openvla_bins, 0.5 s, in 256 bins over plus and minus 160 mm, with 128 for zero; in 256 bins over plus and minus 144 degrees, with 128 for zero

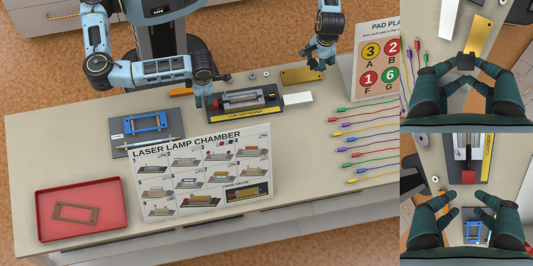R 8 -120 1922, 1 38 93, 16 91 -38, 30, tips 19 -24 130, 19 22 130, -19 22 130, -19 -22 130. L 389 -238 1926, 1 39 92, -46 -82 35, 22, tips 18 18 130, 19 -20 131, -19 -4 126, -19 6 126. Base. Camera 2625, -1 -39 -92

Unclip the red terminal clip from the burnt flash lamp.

136 129 129 128 128 128 91 128 117 132 128 145 134 128 145 134 128 111 134 129 127 128 128 128 128 15 128 128 128 128 128 128 128 128 128 128 128 128 128 128 128
